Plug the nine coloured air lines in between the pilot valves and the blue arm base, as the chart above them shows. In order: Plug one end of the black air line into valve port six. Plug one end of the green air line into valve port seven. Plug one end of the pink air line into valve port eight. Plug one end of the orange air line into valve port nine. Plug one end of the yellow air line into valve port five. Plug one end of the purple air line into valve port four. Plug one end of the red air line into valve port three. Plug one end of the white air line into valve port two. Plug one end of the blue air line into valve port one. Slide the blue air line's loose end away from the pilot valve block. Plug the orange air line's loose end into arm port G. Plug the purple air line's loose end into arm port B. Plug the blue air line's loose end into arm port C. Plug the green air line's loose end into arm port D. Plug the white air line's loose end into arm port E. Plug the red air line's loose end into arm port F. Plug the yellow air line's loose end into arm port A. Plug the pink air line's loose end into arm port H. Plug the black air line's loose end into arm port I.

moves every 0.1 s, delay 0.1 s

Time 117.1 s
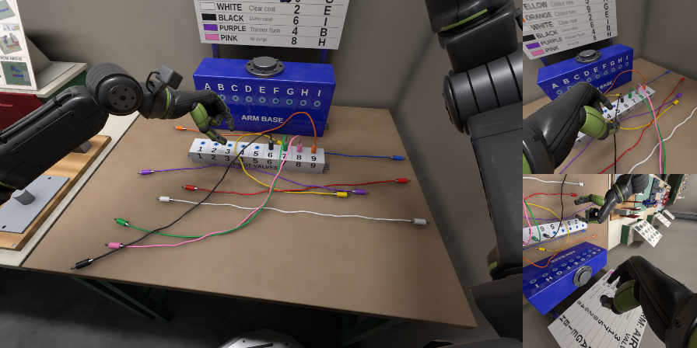C549 R519522381515562577405530495015t515526624i515568625m507543574r490540566l478540559e576537322 L482579356550586492462513408015t515474624i515432625m507456574r490460566l479461559e395563288 E492549

R497520494499518509500 L488473495509514510500
R498520497499518509500 L488474497509513510500
R498520499499517509500 L488473498509513511500
R498520500499517509500 L487473498509513511500
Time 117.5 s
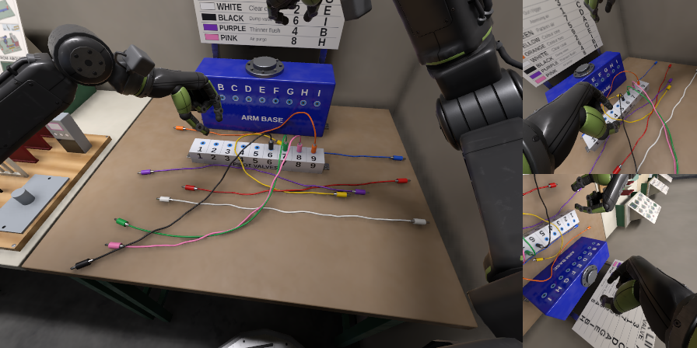C549 R518532379526567570404517520015t515526624i515568625m507543574r490540566l478540559e578544322 L476569353535594496443518420015t515474624i515432625m507456574r490460566l479461559e393556288 E492549

R498520500499518509500 L488473498509513510500
R498520500499518509500 L488474498509513510500
R498519501500517508500 L487474497509513511500
R499520501500517508500e498512500 L487474497509513511500
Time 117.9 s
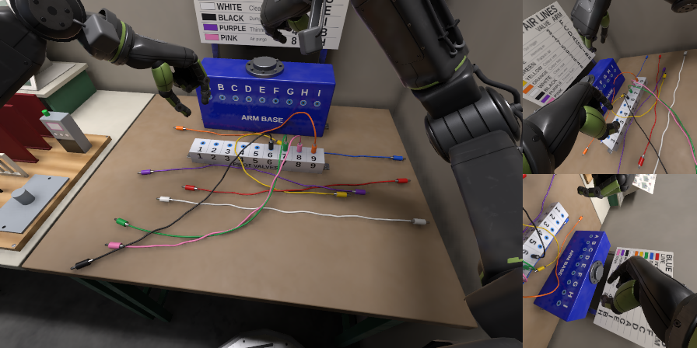C549 R517541380534572561411505545015t515526624i515568625m507543574r490540566l478540559e577551322 L470558353520598504426517435015t515474624i515432625m507456574r490460566l479461559e394549289 E492549

R499520500499518509500e498510500 L487474497509513510500
R499519500499518509500e494510501 L487474498509513510500
R499519501499517509500e492513501 L488474497509513511500
R499520501499517509500 L488474497509513511500
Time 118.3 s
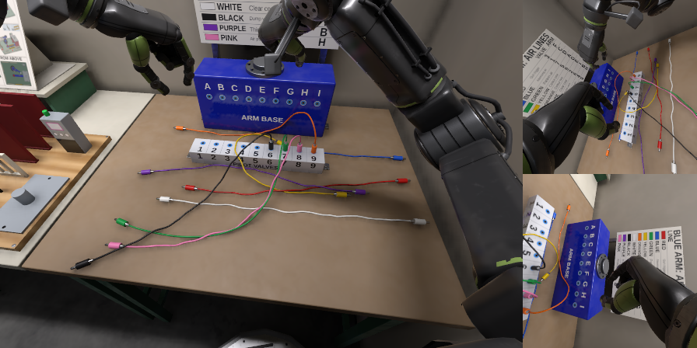C549 R517550380539577550425495566015t515526624i515568625m507543574r490540566l478540559e575555323 L464547352506599515413512453015t515474624i515432625m507456574r490460566l479461559e395542290 E492549

R499520501499517508500 L487475497509513510500
R500520501499518508500 L487475497509513510500
R499519501500518509500 L487475497509513511500
R500519501500517509500 L487474497509513511500
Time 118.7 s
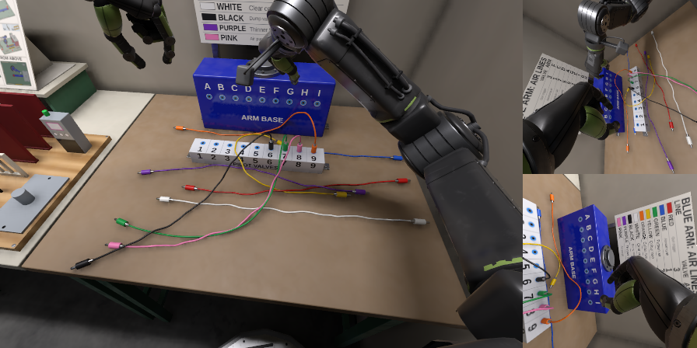C549 R516559381540583538446488583015t515526624i515568625m507543574r490540566l478540559e572561323 L457537352495596528404503472015t515474624i515432625m507456574r490460566l479461559e397536290 E492549

R500520501499517508500 L487474497509513510500e504482498
R500520501499518508500 L487475497509513510500e503482497
R500520500499518508500 L486475497510513511500
R500519501500517509500 L486475497510513511500
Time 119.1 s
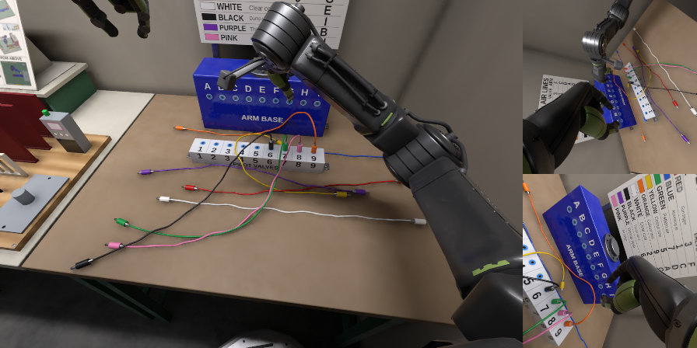C549 R516569381537589526472484595015t515526624i515568625m507543574r490540566l478540559e567566323 L451526352488590543401491491015t515474624i515432625m507456574r490460566l479461559e398528289 E492549

R500520502500517509500 L487476497509513511500
R501520503499517509500 L488476499509513510500
R501520506499517508500 L489477507509513510500
R502520508499518508500 L491479517509512511500
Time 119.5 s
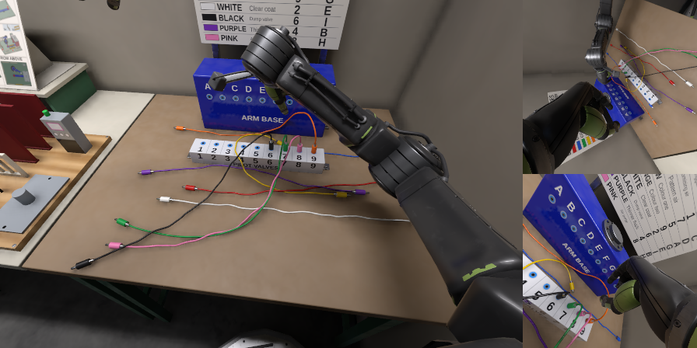C549 R516578382531594516499483599015t515526624i515568625m507543574r490540566l478540559e563572322 L445516352485580558403475508015t515474624i515432625m507456574r490460566l479461559e400522288 E492549

R502520510499518509500 L494482529509512511500
R503520511500517509500 L497484538509513511500
R502519511500516508500 L498486540509512510500
R503518511499516508500 L499486537509511510500
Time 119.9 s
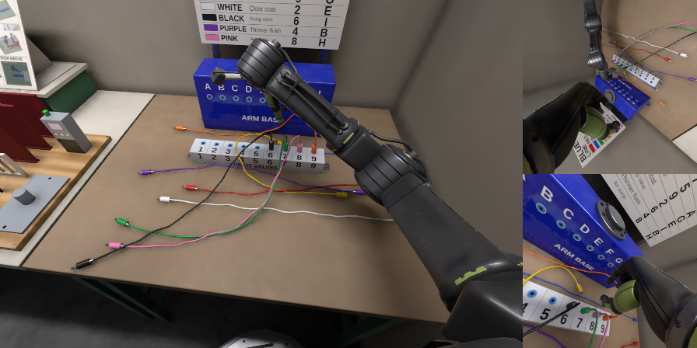C549 R516587386521597508527487595015t515526624i515568625m507543574r490540566l478540559e558576321 L442508365485570570411459522015t515474624i515432625m507456574r490460566l479461559e410515291 E492549

R502518510499517508500 L499488528508509508500
R502519510500517508500 L499492518506506505500
R502520510500517508500 L499495509503503503500
R502521510500517508500
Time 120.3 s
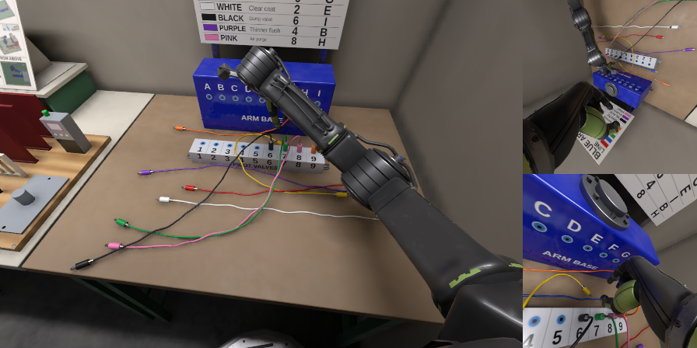C549 R516596391511599502551493586015t515526624i515568625m507543574r490540566l478540559e551577320 L441503378489561579420448529015t515474624i515432625m507456574r490460566l479461559e426506293 E492549

R502522508500514507500
R501523505500509505500 L500500498
R501520502500505503500
R501513500e500503499
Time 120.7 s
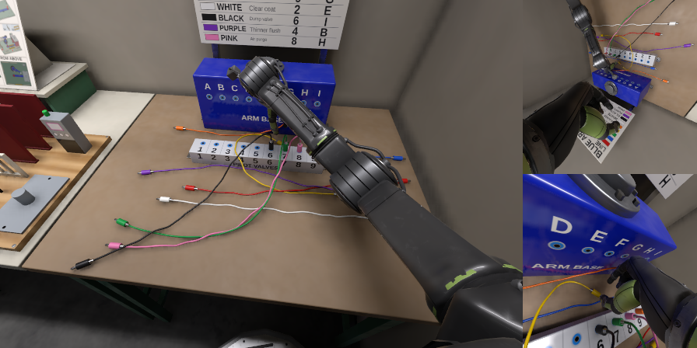C549 R516606395501600500568500573015t515526624i515568625m507543574r490540566l478540559e547578319 L441503379489560579421447529015t515474624i515432625m507456574r490460566l479461559e429505293 E492549

R501506499e501500501
R501501499
hold
hold
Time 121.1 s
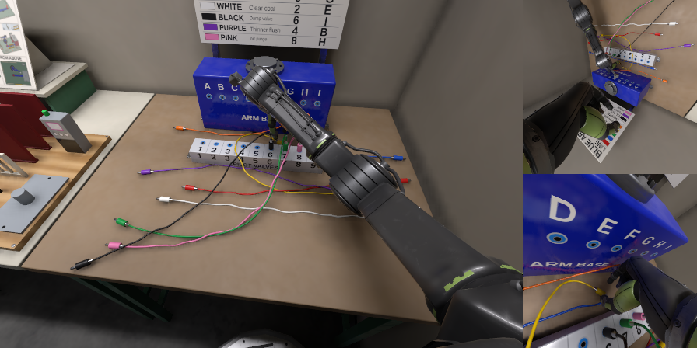C549 R516610395500600500569500572015t515526624i515568625m507543574r490540566l478540559e547579319 L441503379489560579420447529015t515474624i515432625m507456574r490460566l479461559e430504293 E492549

hold
hold
L502500497
R500498500 L502501497
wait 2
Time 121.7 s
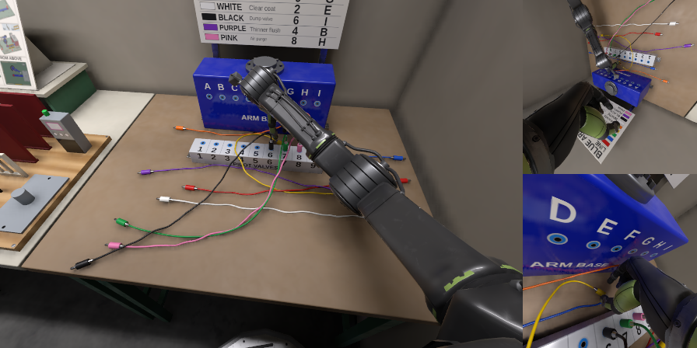C549 R516610395500600500569501572015t515526624i515568625m507543574r490540566l478540559e547579319 L441503379489560579421447529015t515474624i515432625m507456574r490460566l479461559e428505293 E492549

L501499497
hold
R501500498
R502505498501502500500
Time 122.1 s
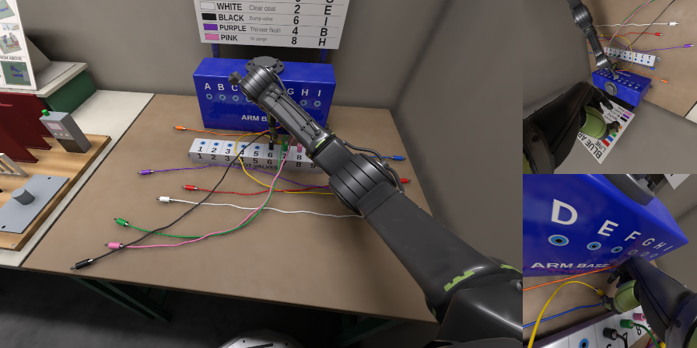C549 R516610395500600500569501572015t515526624i515568625m507543574r490540566l478540559e547579319 L441503379489560579420447529015t515474624i515432625m507456574r490460566l479461559e428505293 E492549

R502510498501503500500
R501514498
R501515498501502500500
R501515499
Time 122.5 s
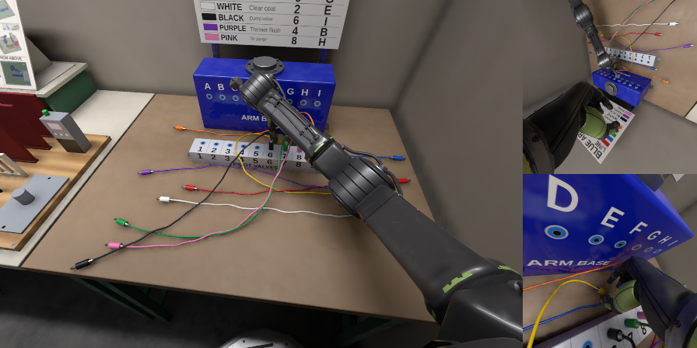C549 R516614395500600500571500570015t515526624i515568625m507543574r490540566l478540559e546581318 L441503379489560579420447529015t515474624i515432625m507456574r490460566l479461559e428505293 E492549

R501512499
R501507499
R501503499
hold
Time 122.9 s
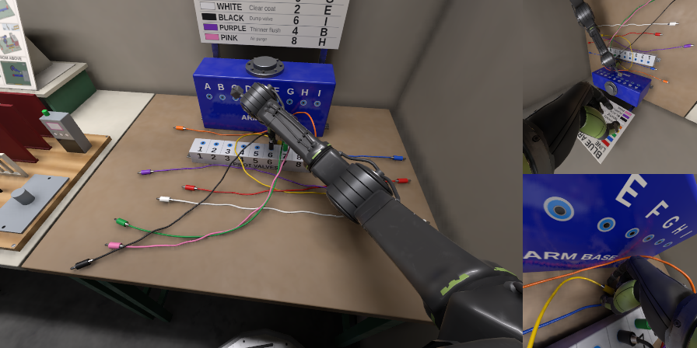C549 R516619395500600501572499569015t515526624i515568625m507543574r490540566l478540559e546583317 L441503379489560579420447529015t515474624i515432625m507456574r490460566l479461559e428505293 E492549

R501502499
Rt501500501
hold
Rt501503500i500496500
Rt501505500
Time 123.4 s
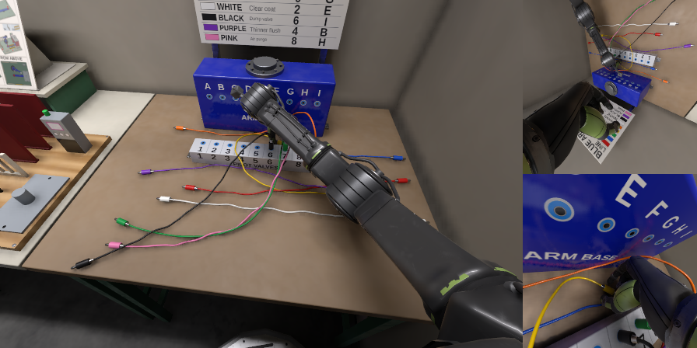C549 R516619396499600501572500569014t514527624i515568625m507543574r490540566l478540559e546583317 L441503379489560579420447529015t515474624i515432625m507456574r490460566l479461559e428505294 E492549

hold
Rt501505500i501496500
Rt501506500
Rt501506500i500496501
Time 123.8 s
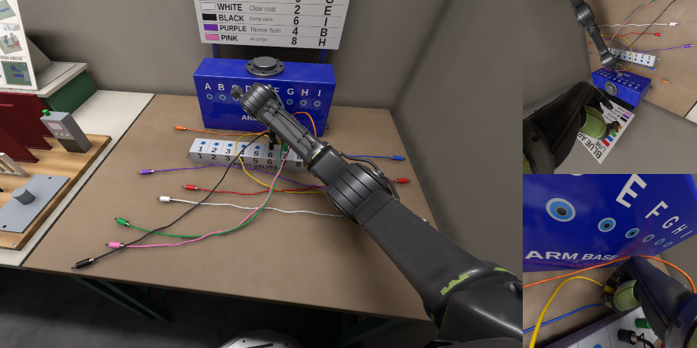C549 R516619396499600501572500570010t514529625i515563625m507543574r490540566l478540559e546583317 L441503379489560579420447529015t515474624i515432625m507456574r490460566l479461559e428505294 E492549

Rt501507499i500496500
Rt501508499i500495500
Ri501493500
Rt501504499i501497499
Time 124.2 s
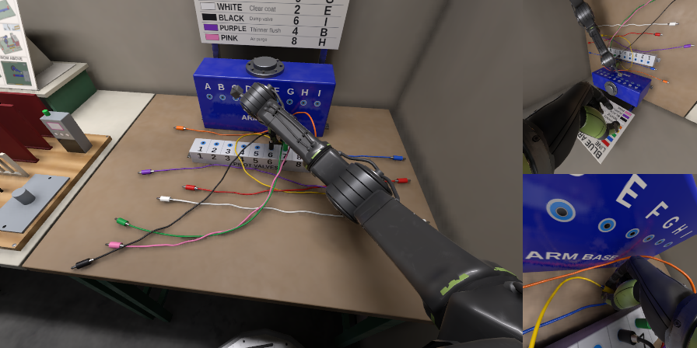C549 R516619396499600501572500570003t514533625i516559626m507544574r490540566l478540559e546583317 L441503379489560579420447529015t515474624i515432625m507456574r490460566l479461559e428505294 E492549

Rt502514495i502487494m500500498r500500499l501500499
Rt503524490i504478489m500500497r500500497l501500497
Rt504530487i505474487m500500497
Ri505475488m500500497r500500497
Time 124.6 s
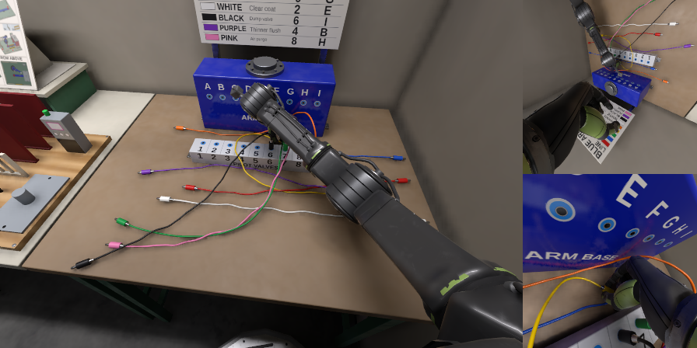C549 R516619396499600501572500570001t515534624i517557625m507544572r490540564l479540557e546583317 L441503379489560579420447529015t515474624i515432625m507456574r490460566l479461559e428505294 E492549

Rt504527488m500500497r500500497l500500498
Rm500500497l500500498
Ri505475488m500500497r500500497l500501498
R502500498
R502495498m500500497r500501497l500501498
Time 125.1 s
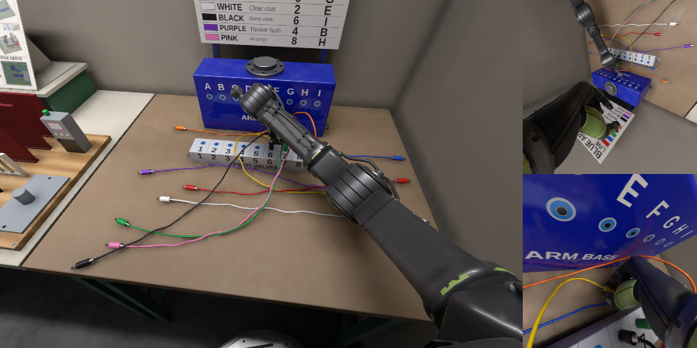C549 R516619396499600501572500570001t515535624i516557625m507544568r490540560l479540554e546583317 L441503379489560579420447529015t515474624i515432625m507456574r490460566l479461559e428505294 E492549

R502487499
R501475499m500500497l500501498
R501468499m500500497r499501498l500501498
R501465499
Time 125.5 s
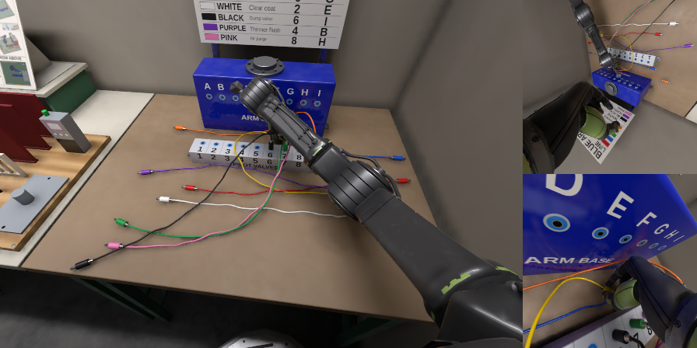C549 R516614395500600501572499569000t514535624i516557625m507544565r490541557l478541552e546581317 L441503379489560579420447529015t515474624i515432625m507456574r490460566l479461559e428505293 E492549

R501464499
R500465499m500501499r500502499
R500470499
R500478499
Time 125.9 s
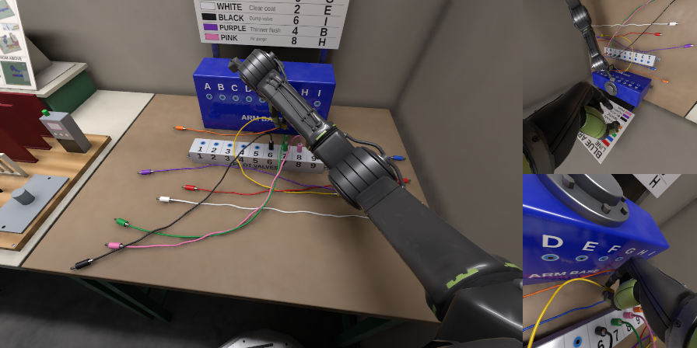C549 R517600395500600501572499570001t514535624i516557625m507544563r490542556l478542551e546575320 L441503379489560579420447529015t515474624i515432625m507456574r490460566l479461559e428505293 E492549

R501487498
R501494498
R501498499
hold
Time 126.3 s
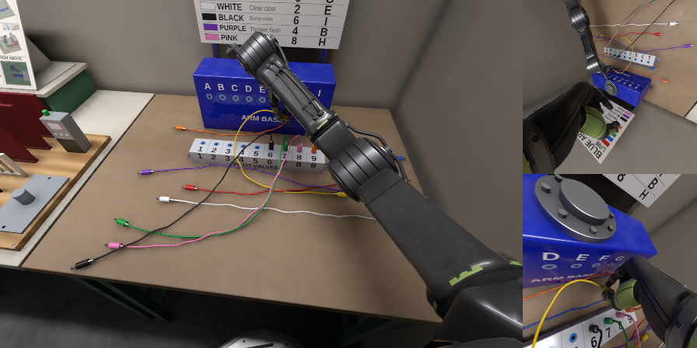C549 R516593395500600501572499570001t514535624i516557625m507545562r490543555l478542551e545572321 L441503379489560579420447529015t515474624i515432625m507456574r490460566l479461559e428505293 E492549

hold
R498494495500498500500e502497501
R494490488500496500500e504499501
R488485477500491500500
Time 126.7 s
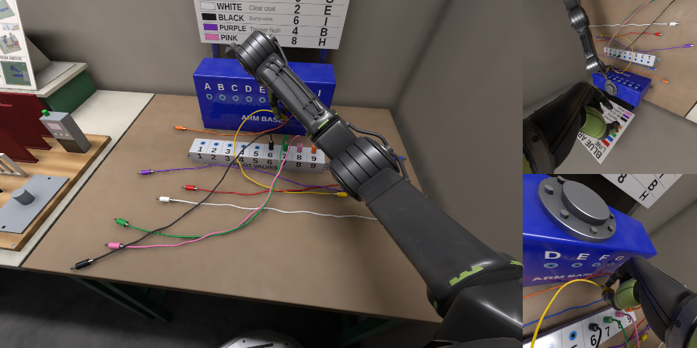C549 R516592394500600501570499571001t514535624i516557625m507545562r490543555l478542551e546572321 L441503379489560579420447529015t515474624i515432625m507456574r490460566l479461559e428506293 E492549

R481484467500486501500e509508499
R478484464500484500500e522491504
R478487464500484500500e528477508
R479488462499484500500e524474507
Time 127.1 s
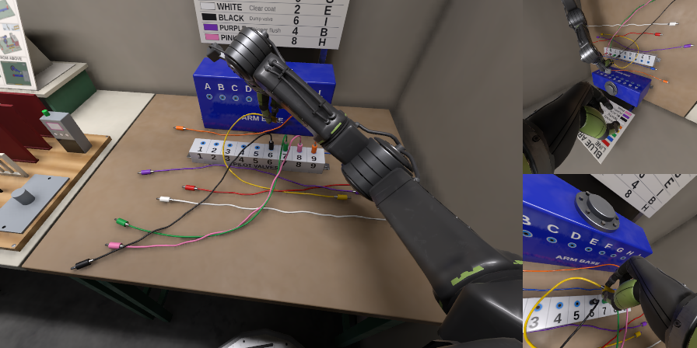C549 R508586381500600502555498583001t514535624i516557625m507545562r490543555l478542551e552572322 L441503379489560579420447529015t515474624i515432625m507456574r490460566l479461559e428506293 E492549

R477488459498482500500e515477505
R475486458498480500500e510477504
R473487459499480500500e506474504
R474489466499481501500e505473503
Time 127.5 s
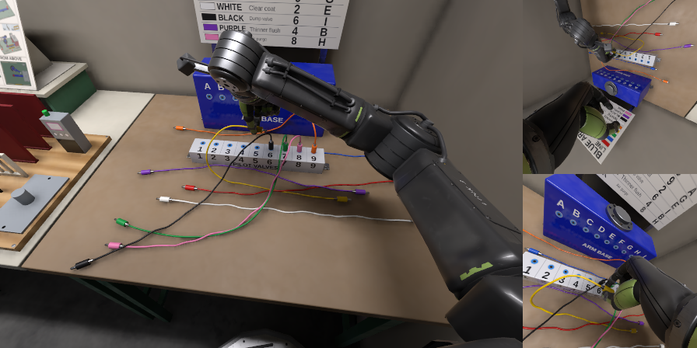C549 R497581364500600501531499595001t514535624i516557625m507545562r490543555l478542551e559562324 L441503379489560579420447529015t515474624i515432625m507456574r490460566l479461559e428505293 E492549

R476493474499480501500e503475502
R477496481499480500500e502477501
R478498485499481500500e500480501
R478498487499481500500e498488499
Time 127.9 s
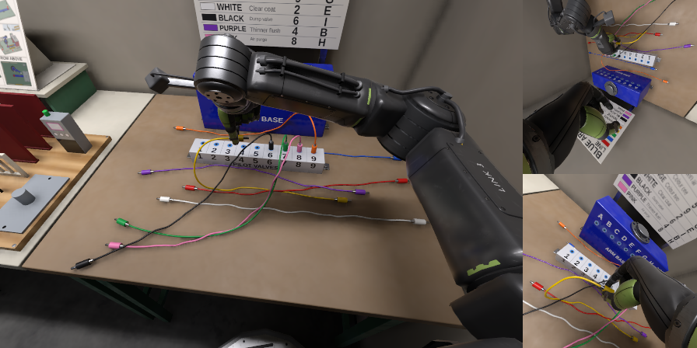C549 R487580354500600501502499600001t514535624i516557625m507545562r490543555l478542551e561552325 L441503379489560579420447529015t515474624i515432625m507456574r490460566l479461559e428506294 E492549

R478499487499480500500e496497500
R477499487500480501500e495501500
R477498487500481501500
R478499487500481500500
